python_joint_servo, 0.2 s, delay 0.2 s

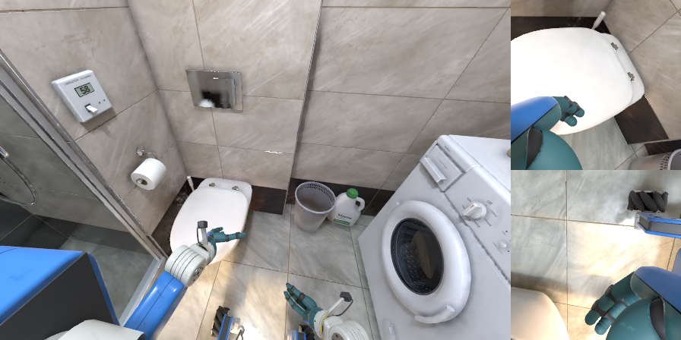R joints -25 28 -33 110 -144 36 -35, 328 -73 479, 62 77 -16, -13 -10 -99, 29, tips 15 25 124, 21 69 125, 4 69 125. L joints -23 18 -19 131 4 -57 123, 432 142 624, 62 -70 -36, -36 -66 66, 96, tips 17 36 107, 21 -129 109, 4 -127 111. Torso joints 422. Base. Head 10 43. Camera 132 14 1218, 72 13 -68, 17 -98 0
right.servo_j([-0.432, 0.486, -0.568, 1.918, -2.512, 0.621, -0.607])
right.gripper.move(0.029)
right.move_thumb(0.015, 0.025, 0.124)
right.move_index(0.021, 0.069, 0.125)
right.move_middle(0.004, 0.069, 0.125)
left.servo_j([-0.401, 0.313, -0.324, 2.283, 0.072, -0.994, 2.155])
left.gripper.move(0.096)
left.move_thumb(0.017, 0.036, 0.107)
left.move_index(0.021, -0.129, 0.109)
left.move_middle(0.004, -0.127, 0.111)
torso.move(0.422)
base.move(0.000, 0.000, 0.000)
head.move(0.174, 0.750)

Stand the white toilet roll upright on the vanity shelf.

right.servo_j([-0.432, 0.485, -0.568, 1.919, -2.513, 0.621, -0.607])
right.move_thumb(0.015, 0.024, 0.125)
right.move_middle(0.004, 0.069, 0.126)
left.servo_j([-0.432, 0.309, -0.244, 2.280, 0.123, -0.955, 2.187])
left.move_thumb(0.015, 0.032, 0.110)
left.move_index(0.021, -0.124, 0.112)
left.move_middle(0.004, -0.124, 0.113)
head.move(0.176, 0.751)
